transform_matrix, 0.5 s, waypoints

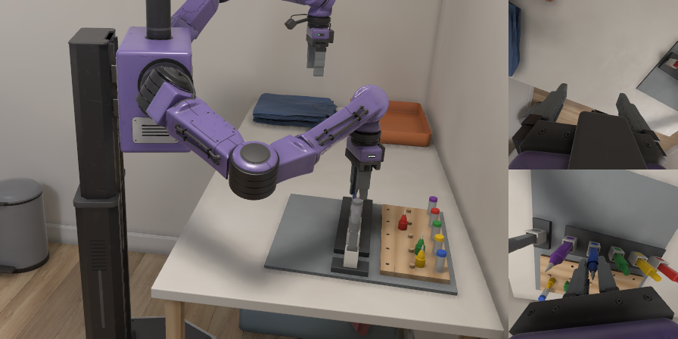R 513 -280 932, 0 0 -100, -11 99 0, 20. L 501 241 1102, 0 0 -100, 0 -100 0, 94. Base. Camera 115 -1522 1506, 11 92 -38, 99 -11 4
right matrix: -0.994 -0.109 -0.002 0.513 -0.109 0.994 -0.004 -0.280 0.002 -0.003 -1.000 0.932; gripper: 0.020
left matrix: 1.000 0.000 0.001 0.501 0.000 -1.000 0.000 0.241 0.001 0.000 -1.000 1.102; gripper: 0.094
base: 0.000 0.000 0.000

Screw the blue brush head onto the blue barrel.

right matrix: -0.805 -0.593 0.006 0.513 -0.593 0.805 -0.002 -0.280 -0.003 -0.005 -1.000 0.932; gripper: 0.035
left matrix: 1.000 0.000 0.000 0.501 0.000 -1.000 0.000 0.241 0.000 0.000 -1.000 1.102
